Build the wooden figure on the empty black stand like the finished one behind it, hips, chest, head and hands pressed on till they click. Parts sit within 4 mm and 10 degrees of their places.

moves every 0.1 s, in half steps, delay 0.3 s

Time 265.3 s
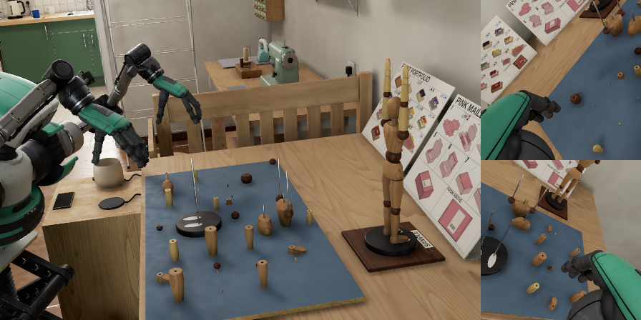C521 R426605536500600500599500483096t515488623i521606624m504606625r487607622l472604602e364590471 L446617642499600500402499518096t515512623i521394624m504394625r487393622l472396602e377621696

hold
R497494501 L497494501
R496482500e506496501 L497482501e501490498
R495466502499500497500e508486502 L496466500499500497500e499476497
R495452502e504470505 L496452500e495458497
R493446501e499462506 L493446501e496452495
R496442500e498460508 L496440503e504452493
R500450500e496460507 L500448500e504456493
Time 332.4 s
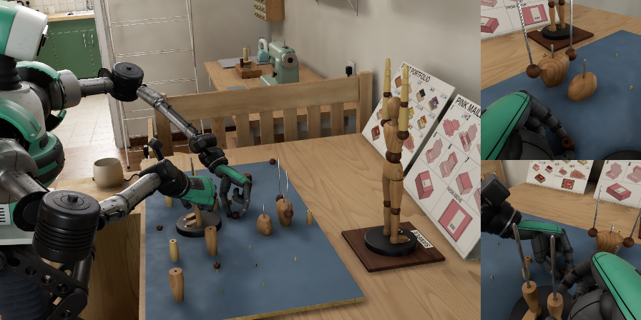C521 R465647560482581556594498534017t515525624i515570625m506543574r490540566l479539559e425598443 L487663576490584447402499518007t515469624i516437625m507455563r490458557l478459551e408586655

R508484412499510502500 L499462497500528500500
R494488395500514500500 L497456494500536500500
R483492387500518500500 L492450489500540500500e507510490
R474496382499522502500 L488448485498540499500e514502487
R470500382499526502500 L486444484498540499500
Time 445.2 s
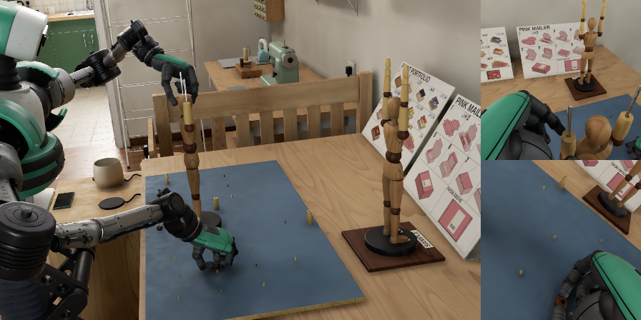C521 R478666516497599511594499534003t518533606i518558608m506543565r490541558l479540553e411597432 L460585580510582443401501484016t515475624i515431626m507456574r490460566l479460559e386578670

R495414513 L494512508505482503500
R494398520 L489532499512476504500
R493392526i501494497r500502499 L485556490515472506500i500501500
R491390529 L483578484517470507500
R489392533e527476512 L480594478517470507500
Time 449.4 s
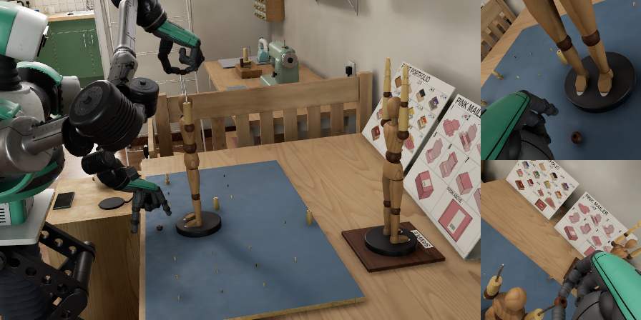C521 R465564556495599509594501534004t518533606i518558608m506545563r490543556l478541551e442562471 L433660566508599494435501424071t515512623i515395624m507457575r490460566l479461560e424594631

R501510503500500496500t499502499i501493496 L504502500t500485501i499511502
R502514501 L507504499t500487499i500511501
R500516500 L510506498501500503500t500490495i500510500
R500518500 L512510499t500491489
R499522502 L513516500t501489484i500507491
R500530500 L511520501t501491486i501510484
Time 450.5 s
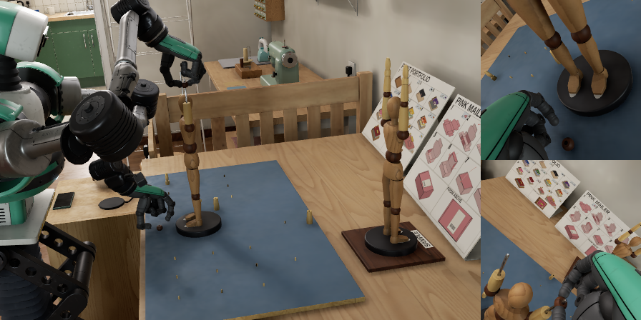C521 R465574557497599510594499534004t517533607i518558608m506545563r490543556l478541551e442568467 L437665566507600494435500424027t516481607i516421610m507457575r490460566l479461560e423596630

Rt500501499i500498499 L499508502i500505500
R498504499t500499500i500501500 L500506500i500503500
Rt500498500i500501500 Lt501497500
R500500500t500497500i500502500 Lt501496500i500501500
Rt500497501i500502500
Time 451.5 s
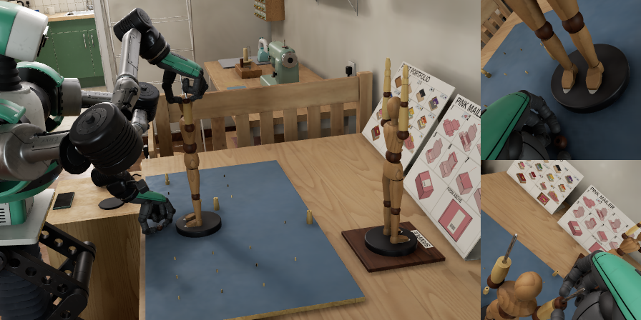C521 R465581557497599510594500534012t517527607i518564608m506545564r490543556l478541551e442570466 L437668566507600494435500424011t518472606i518436608m507457575r490460566l479461560e423598630

Rm500499505r500499505l500500502 Lt500497500i500505500
Rr500498503 Lt500501500i500501500
Rr500500502l500500502 Lt500499499i500502498m500500498r500500499l500500499
Rm500500501r500500501 Lt501496498i501504497m500500497r500500497l500500497
Rl500500502 Lm500500497l501500497
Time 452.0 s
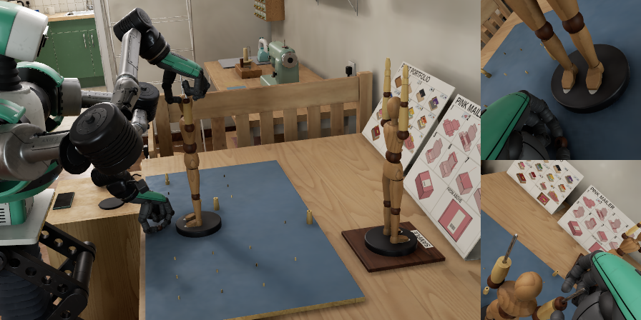C521 R465581557497599510594499534013t517527606i517567608m506544573r490540565l479539557e442570466 L437668566507600494435500424005t517469606i518442608m507457575r490460566l479461560e423598630

Lt501495498i501504498m500500497r500500497
Li501505498m500500497r500500497l501499497
Lm500500497
Lt499497499m500500497r500500497
Lm500500497r500500497l500500498
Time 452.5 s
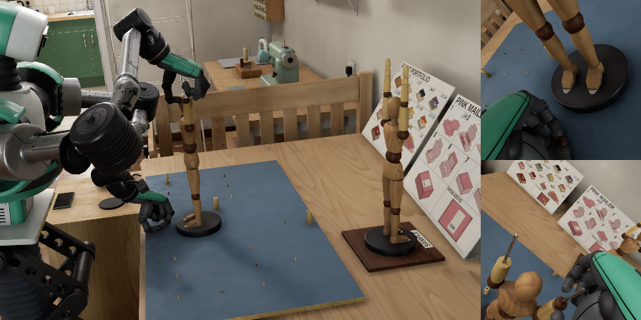C521 R465581557497599510594499534013t517527606i517567608m506544574r490540566l478539559e442570466 L437668566507600494435500424003t518467606i519442607m507457571r490460563l479461557e423598630

R500498500
R501492494 L499492502m500500497r500499497l500500498
R504482488 L499482502
R506474480 L500470500500502500500e502480505
R508472477 L500458500500506500500m500499498r499499499l500499499e501472507
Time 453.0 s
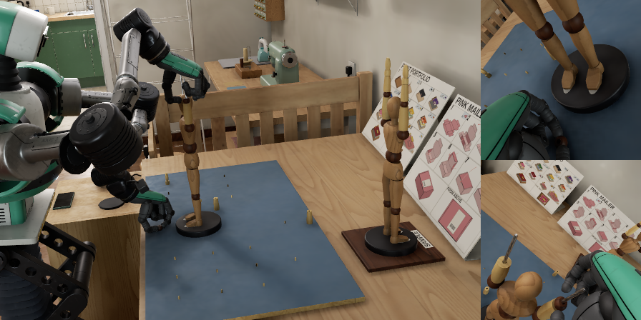C521 R465581556497599510594500534013t517527606i517567608m506544574r490540566l478539559e442570465 L437668566507600494435500424003t518467606i519441608m507457566r491460559l479460553e423598630

R512482481504502502500 L500434504500510500500e498460517
R518502487507506504500t500497500i500503500 L499412511500514500500e496434525
R534530491512510504500 L500394518500518500500m500499499r500498499l500499499e490394531
R553550490513512505500i500502500 L502386522500520500500e479368532
R569568489516514504500 L503382524500518500500e464388547
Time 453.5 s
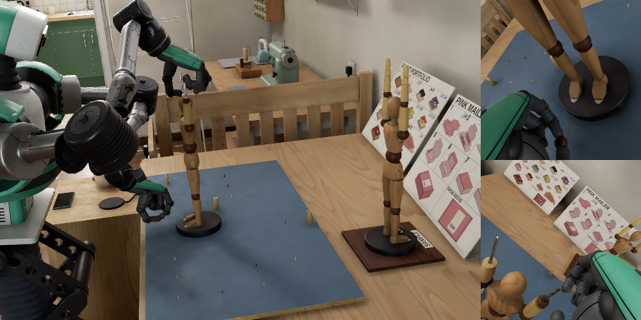C521 R467576552496599511594500533013t517527606i517567608m506544574r490540566l478539559e440570463 L437657566507600493431500427003t518467606i519441608m507456563r490459557l479459552e423589634

R575578490518516505500 L504382527500518500500e451418553
R575584495518516505500 L506384531502518501500e445442561
R575584499517516502500 L510382532502520501500e440452559
R572586500515516501500 L513384532500520500500e438462553
R572588500515516501500 L515384531500520500500e441472548
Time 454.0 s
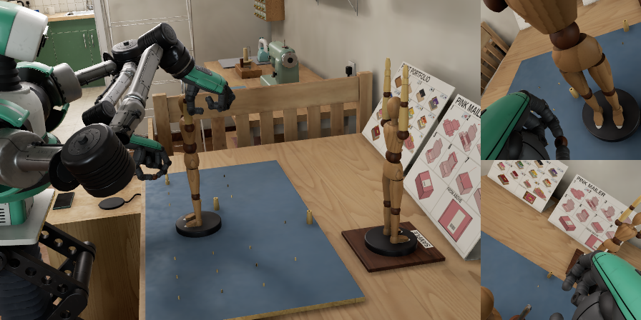C521 R482591550494597525598501522017t518524606i517570608m506544574r490540566l478539559e439581457 L438628572506600492421500439004t518467606i519441608m507455563r490457556l478458551e414564646

R572586502515516501500 L522384527500520500500e446474537
R571588506516518499500 L525384525499520502500e454476528
R570588510514518499500 L530386520500522500500
R569588511514518499500 L534386518500522500500
R568590513514518499500 L542390511500524500500
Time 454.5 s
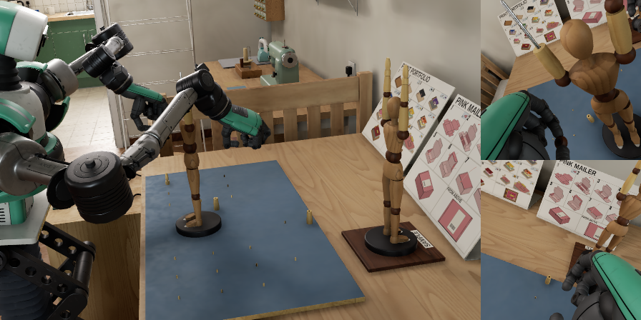C521 R501612551496592538600501509017t518524606i517570608m506544574r490540566l478539559e438591458 L442599579504600491411500454004t518467606i519441608m507455563r490457556l478458551e399556657

R567590515516518499500 L549394501500526500500
R566590517514518499500 L557412487500526500500
R564588520514518499500 L559436479500522500500e522480471
R557578521514516496500 L546468477500514500500
R548566521511512497500 L531490480501508498500
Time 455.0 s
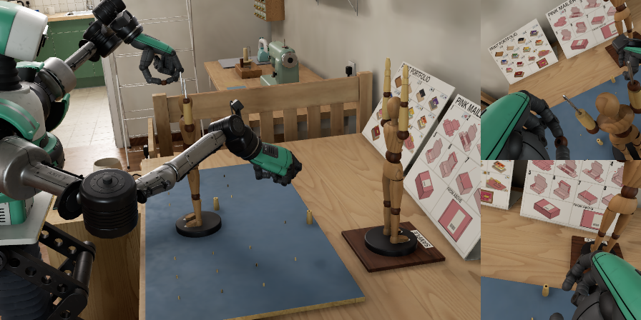C521 R519635555502587550600501493017t518524606i517570608m506544574r490540566l478539559e440602465 L452571582502600490404499473004t518467606i519441608m507455563r490457556l478458551e399551655

R532546517508508497500
R520526513505506498500 L505502496
R510510507
hold
hold
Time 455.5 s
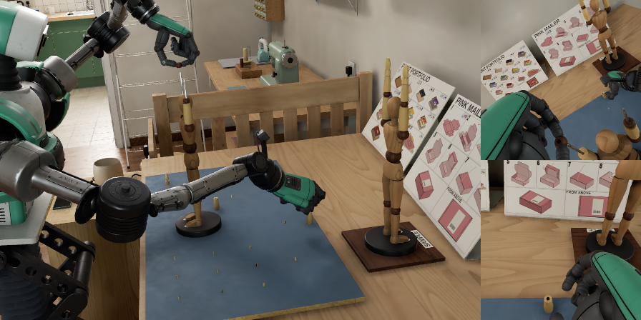C521 R531652559508582557599502483017t518524606i517570608m506544574r490540566l478539559e441608475 L461565577501600491401499483004t518467606i519441608m507455563r490457556l478458551e402549650

hold
hold
hold
R499498502
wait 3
Rt499499501i499501502
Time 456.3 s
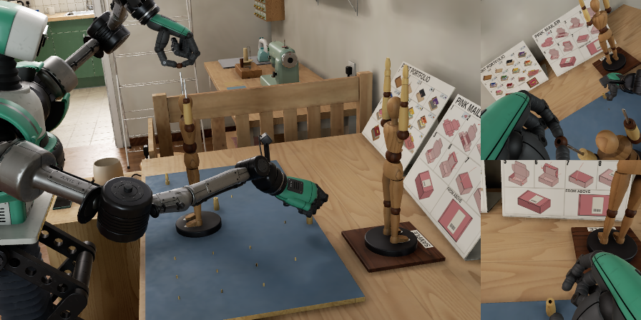C521 R532652560509581557598501482017t518524606i517570608m506544574r490540566l478539559e441609476 L461566577501600491402499483004t518467606i519441608m507455563r490457556l478458551e402549650

Rt500494509i498508511
Rt500482517i497522517
Rt501471516i499529514
Rt499470508i501523506
Rt498481501i501514499
Rt498491498
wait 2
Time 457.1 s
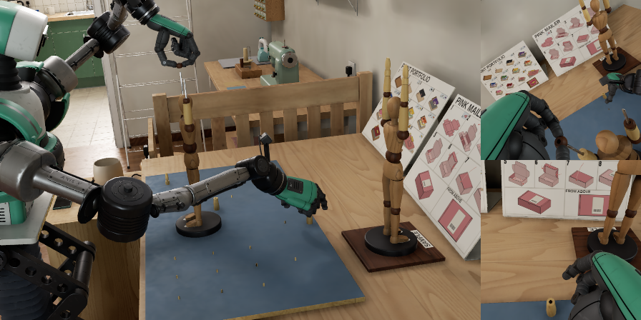C521 R532652560509581557598501482064t517493624i515601625m506544574r490540566l478539559e441609476 L461566577501600491402499483004t518467606i519441608m507455563r490457556l478458551e402549650

Rt499499500
hold
hold
hold
R502500501t500510501i500495501 L500502500499502502500
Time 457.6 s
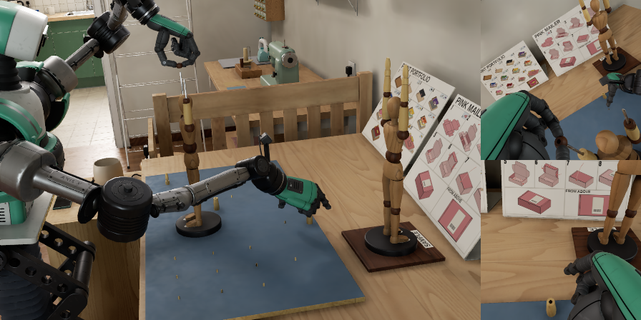C521 R532652560509581557598501482072t515488623i515605624m506544574r490540566l478539559e441609476 L461566577501600491402499483004t518467606i519441608m507455563r490457556l478458551e402549650

Rt500511501i500489501 L500508500
R504502505t500512501i500489501 L502512501499500502500
R506504506t500512500i500488500 L500516500
R508508506t500513500i500487500 L500518500
R508510506t500513500i500487500 L498522499
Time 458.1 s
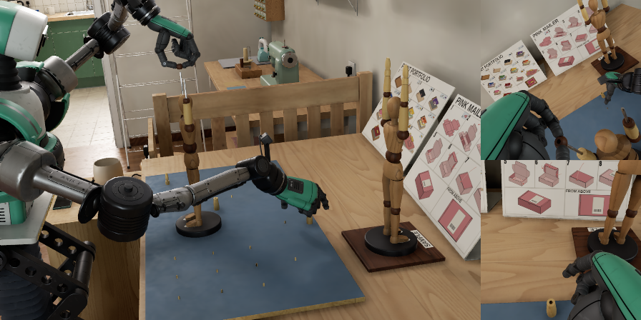C521 R532653560509581557598501482056t515498624i515595625m506544574r490540566l478539559e442609477 L461567577500600490401498483004t518467606i519441608m507455563r490457556l478458551e403550651

R508514506t500513500i500487500 L498530499
R508516506t500511500i500488500 L500540500
R505518503t500509500i500489500 L500546500
R503516504t500507500i500495500 L500546500
R502514501501500498500t500502500i500497500 L498536499
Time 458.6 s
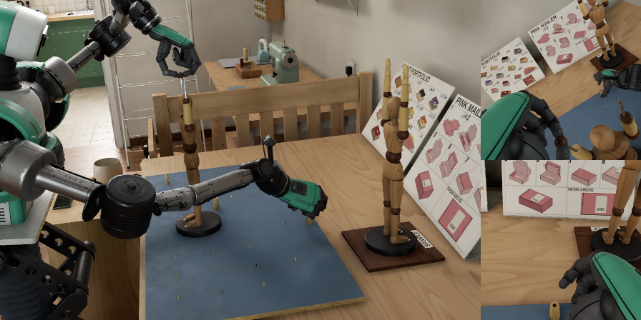C521 R534656562509581557598501482028t515517624i515576625m506544574r490540566l478539559e442609481 L461574577500600490401498483004t518467606i519441608m507455563r490457556l478458551e403553652

R500512500t500503500 L498524499t501498498i501504498e494502506
R498512499i500496499 Lt500499500i500501500e496498503
R498508499t500501500i500498500 L500502500t500501500i500499500
R500506500t500505500i500496500 Li500499500
R500504500 Lt500503500i500498499
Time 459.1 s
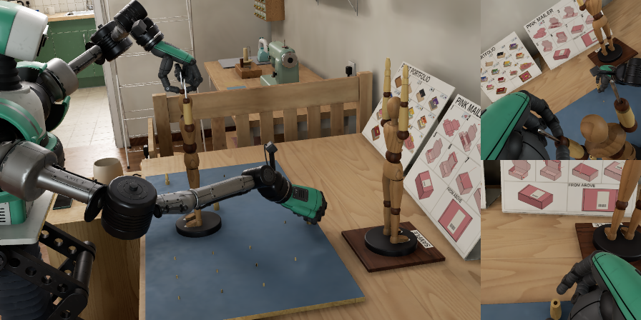C521 R535659562510581558598501482018t515523624i515570625m506544574r490540566l478539559e442611482 L461582577500599490401498483004t518467606i519441608m507455563r490457556l478458551e402556654

Rt500501500i500499500 Lt500503500i500498500
Rt500505499i500495499m500500499r500500499l501500499 Lt499506500i499493500m500501502r500501501l500501501
Rt500502500i500499500m500500501r499500500l501500501 Lt499503500i499494500m500501506r500501502
Rt500504500i500496500m500500501r499500500 Lr500502506l501502505
Rt500503501m500500501r500500501l500500501 Lm500500506r500501504l501501504
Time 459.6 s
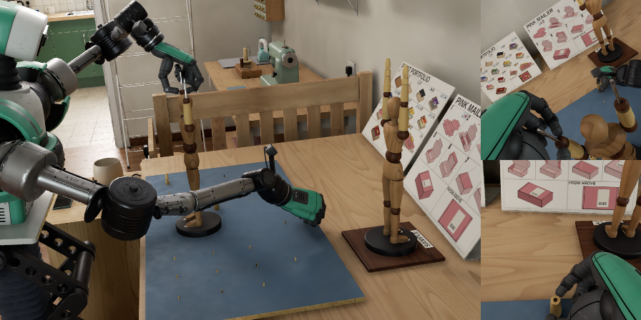C521 R535660562510581558598501482013t515527624i515566625m506544574r490540566l478539559e442611482 L461582577500599490401498483010t518471607i518437608m507455563r490457556l478458551e402556654

Rt500504500i500496500 Lm499500506r500503505l501502504
Rt500505500i500496500 Lr500502503l500501505
Rt500506499i500496500 Li500501500m500500504r500501503
Ri500496500 Lm500500502r500500502
Rt500502499i500498499m500500499r500500499
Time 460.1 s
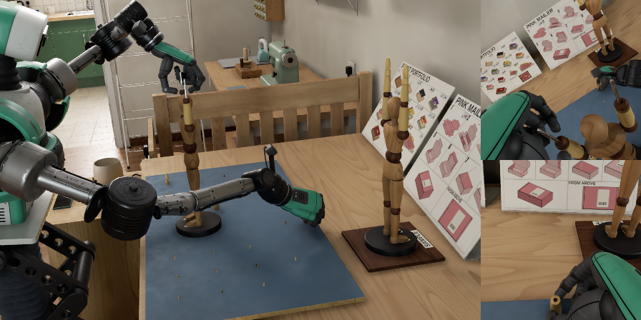C521 R535660562510581558598501482004t515533625i516561625m506543575r490540567l479539560e442611482 L461582577500599490401498483013t517473607i518433608m506456572r490461563l479461557e402556654

Rt500506498i501493498m500500497r500500497l500500498 Lr500499502
Rt500508497i501492497l501500497
Rm500500497r500500497
Rt501508498m500500497r500500497l501501497
Rm500500497r500500497
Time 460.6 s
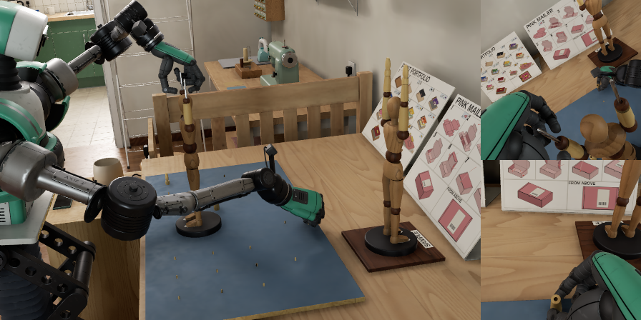C521 R535660562510581558598501482002t515535624i516560625m506544572r490540564l479539558e442611482 L461582577500599490401498483013t517473607i518434608m506456574r490460566l478461560e402556654

Rm500500497r500500497l500500498
Rm500500497r500500497l500500498
R500498500t501510497i501491497m500500497l500500498 L499498502
R500488500t502512496i502489496m500500497r500501497l500501498 L496496512
R498474499i502488496m500500497l500501498 L494492524
R490448497m500500497 L494490533
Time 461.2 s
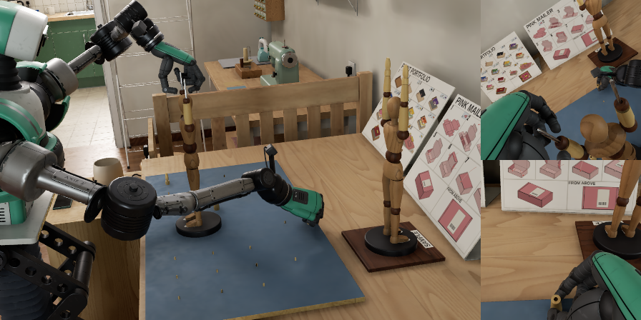C521 R535660562510581558598501482002t515535624i516560625m507544568r490540560l479540554e442611482 L461582577500599490401498483013t517473607i518434608m506456574r490460566l478461560e402556654

R480428494r500501499 L493492535
R468408492t501512496m500501498l500501499 L495506527495500497500
R456400488 L502526517490500497500t500503500i499497500
R448396486499502502500r499501499 L509558514484500496500
R444396486 L513586514480500496500
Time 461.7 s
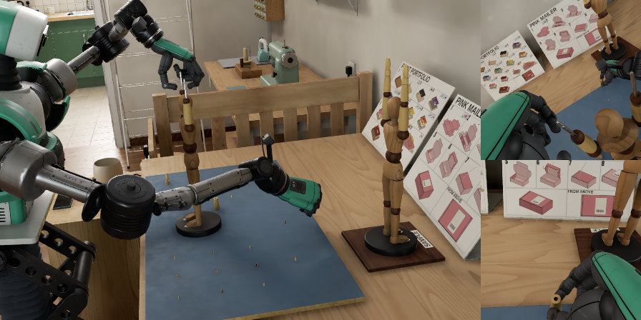C521 R532649562510581558598500482001t515536624i516559625m507544564r490541557l478541552e442607476 L460580584500599490401498483013t517473607i518434608m506456574r490460566l478461560e398558659

R440398489 L516608517477500497500e462560539
R440398489502500501500 L516616517478500495500e460560533
R439398488 L515618515478500495500e460558529
R439400488 L513620514478500495500e459558526
R438398490 L515618515478500495500e463552519
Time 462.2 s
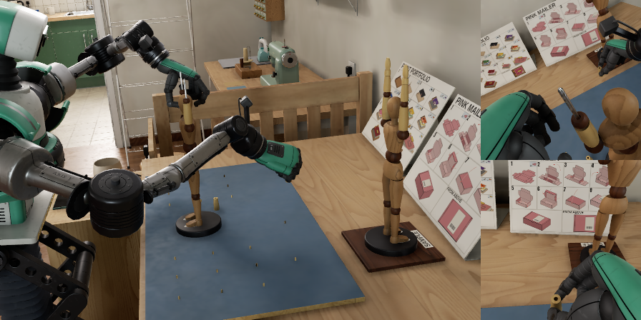C521 R519623558511581557598500481002t515536624i516559625m507545563r490542556l478542551e440598464 L463599587503596474401498484017t517475607i517431608m506456574r490460566l478461560e390571668

R437400491499500502500 L514620516478498495500e468550513
R437402491 L516620517478498495500
R436402493 L516620517478500495500
R434402492 L516610517482500495500
R433402494 L514594516484498496500
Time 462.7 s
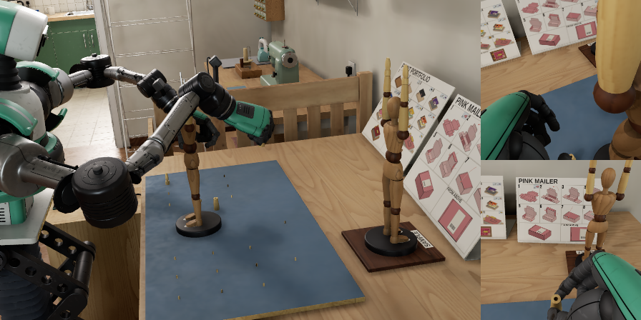C521 R503599555511581557598500480002t515536624i516559625m507545563r490542556l478542551e439589459 L466629589506589456401499484017t517475607i517431608m506456574r490460566l478461560e382585672

R432402496499498502500 L510568515490498497500
R430402499499496502500 L506542510495500497500
R427406502 L504518505498500499500
R425412505
R423430509500496500500
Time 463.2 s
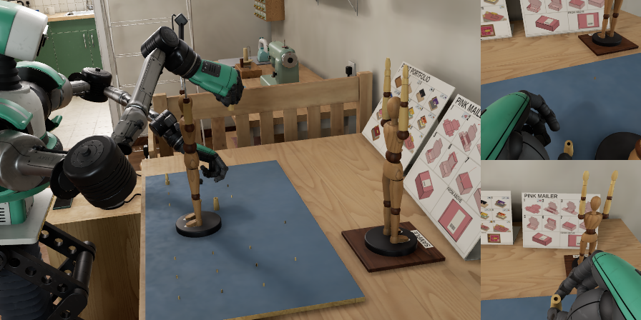C521 R486575554511582557598500481002t515536624i516559625m507545563r490542556l478542551e440578459 L470652593509582444401499483017t517476607i517431608m506456574r490460566l478461560e380593672

R429450510
R443476509
R464494504
R483502502
hold
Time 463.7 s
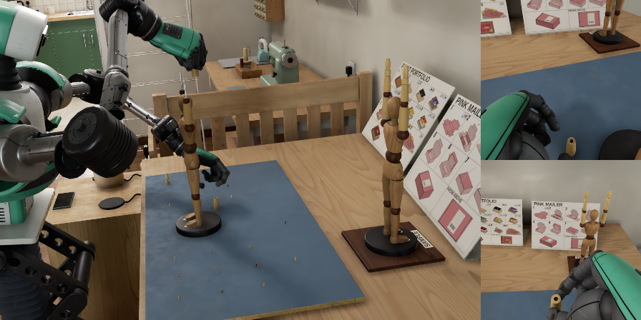C521 R468557555510582557599500483002t515536624i516559625m507545563r490542556l478542551e440569463 L470653593509582443401499484017t517476607i517431608m506456574r490460566l478461560e380593672

hold
R500500500
hold
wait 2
R498500499
hold
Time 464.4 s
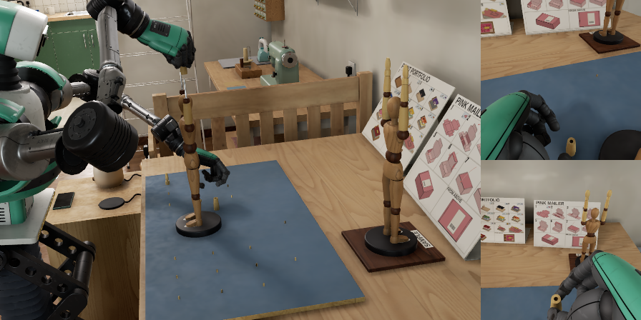C521 R465557555509582557599500483002t515536624i516559625m507545563r490542556l478542551e440569463 L470653593509582443401499483017t517476607i517431608m506456574r490460566l478461560e380593672

hold
R500500500
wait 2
Lt500501501i500499502
Lt501506508i499492510
Lt501518516i498478516
Lt500529516i499471514
Lt501529509i500476506
Lt499519502i501488500
Lt497509499i500494499
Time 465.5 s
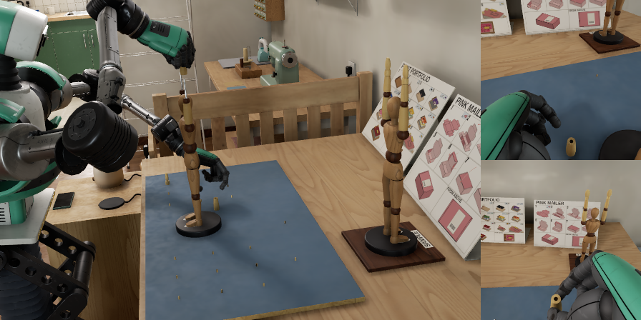C521 R464558555509582557599500483002t515536624i516559625m507545563r490542556l478542551e440569463 L470653593509582443401499483044t518492622i515409624m506456574r490460566l478461560e380593672

hold
Lt498502499
R498502499 L500500500t500494501i500507501
R497508501499500497500 L501500498t500488501i500514502
R496514503 L504502497t500484501i500518502
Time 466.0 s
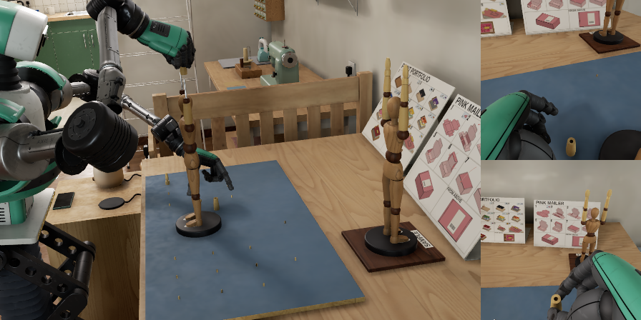C521 R464558555509582557599500483002t515536624i516559625m507545563r490542556l478542551e440569463 L470653593509582443401499483071t515511623i515395624m506456574r490460566l478461560e380593672

R499516502 L507504495t500487500i500514500
R500516500 L508510493498500499500t500488500i500511500
R500518500 L510514489t500487500i500511500
R498528499 L511516492t500486500i500512500
R500544500 L508518493t500489500i500512500e514504494
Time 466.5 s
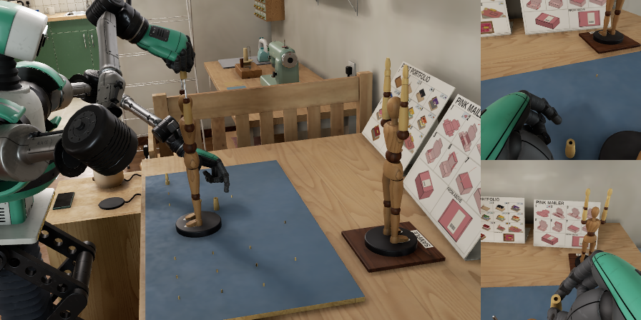C521 R464561556510582556599499483002t515536624i516559625m507545563r490542556l478542551e440570462 L471655592509582443401499484043t515494624i515416625m506456574r490460566l478461560e381594671

R500548500 L505518496t500491500i500505500
R500538500 L504518497t500503500i500501500
R498522499t501506498i501494498 L502514501t500498499i500506499m500500499r500500499l500500499
Rt501500500i500499500 L498512499t500499500i500503500m500501500r499500500l501500500
Rt500499500i500501500 L498508499t500495500i500505500m500501500
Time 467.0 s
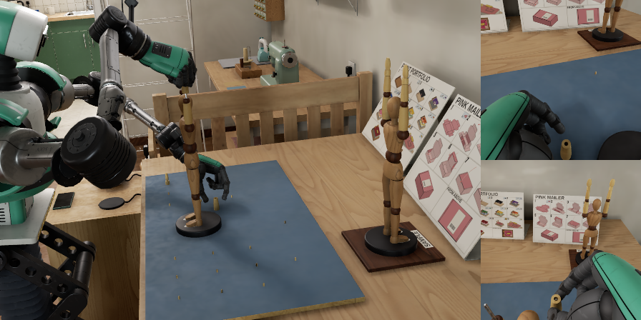C521 R464570556510582557599499483002t515536624i516559625m507545563r490542556l478542551e439575459 L473659591509582443401499484021t515479625i515428626m506456574r490460566l478461560e384596670

Rt500499500i500502500 L500506500t500496500i500503500m500500501r500500501
Rt500498500i500502500 Lt500496500
Rt500497500i500503500 L500502500t500496500
Rt500496500i500503500 Lt500496500i500504500
Rt500496500m500501503r500498503l500500502 Lt500496500
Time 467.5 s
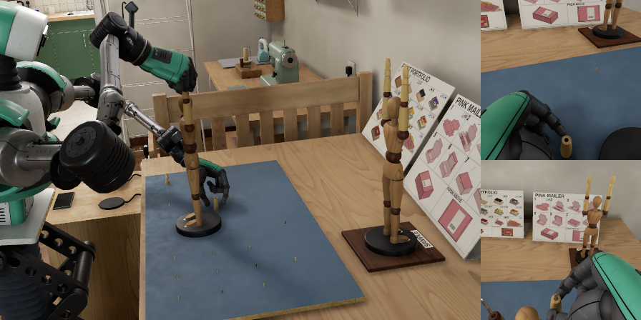C521 R464571556510582557599499483005t516533624i516562625m507545563r490542556l478542551e439576458 L473661591509581443401499483015t515476624i516434625m506457574r490460566l479461560e384597669

Rt500497500m500500505r500498506l501498505 Lt500496500i500504500
Rt500498500m500499508r500500505l500499503 Lt500496500i500504500
Ri499501500m500499505r500500503l501498505 Lt500496500i500504500
Rr500500502l500499504 Lt499496500i500504500
Rt500499500m499500502r500500502 Lt499496500i500505500
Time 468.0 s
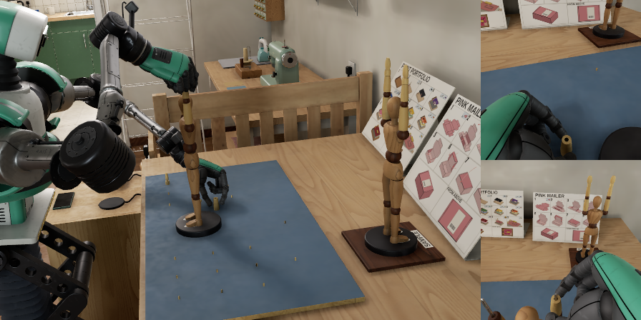C521 R464571556510582557599499483011t515529624i516565625m507545568r490540561l478540555e439576459 L473662591509581443401499483007t516470624i516438625m506457575r490460566l479461560e384597669

Rr500500502 Lt500499500i500501500
Rm500500502r500500502l501500501 Lt501495498i501506498m500500498r500500499l500500499
Rm500500502r500500502 Lt501490497i502510496m500500497r500500497l500500498
Rm500500502 Lt501487496i502512495l501500497
Rr500500501 Lm500500497r500500497
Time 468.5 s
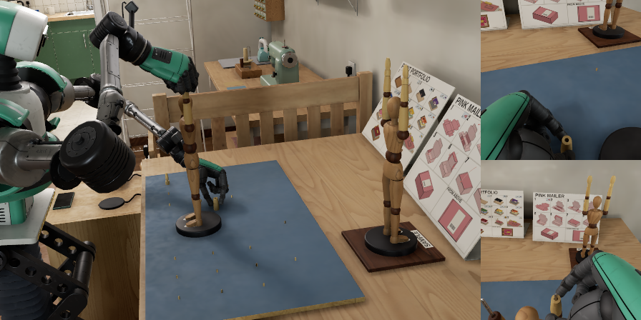C521 R464571556510582557599499483012t515528624i515566625m506544572r490541564l478539559e439576459 L473661591509581443401499483004t515467625i516441626m506456574r490460566l479461559e384597669

Rm500500502 Lt501487496m500500497r500500497l501499497
Rm500500501 Lm500500497r500500497
Lt501489497i501509498m500500497r500500497l500500498
Lt501493498i501505499m500500497r500500497l500500498
R498498495 L500494500t501495499i501505499m500500497
